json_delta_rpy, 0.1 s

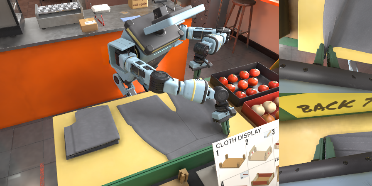R 765 -154 843, 46 -12 -88, -25 -97 0, 4. L 403 98 885, 1 0 -100, -40 -92 -1, 9. Base. Camera 977 -957 1702, -57 52 -64, 69 72 -3

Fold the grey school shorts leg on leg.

{"right": {"position": {"x": -0.7, "y": -1.0, "z": 6.2}, "rotation": {"roll": 0.0, "pitch": 0.0, "yaw": -0.3}, "grip": 0.00}, "left": {"position": {"x": -3.1, "y": -8.5, "z": 14.5}, "grip": 0.04}}
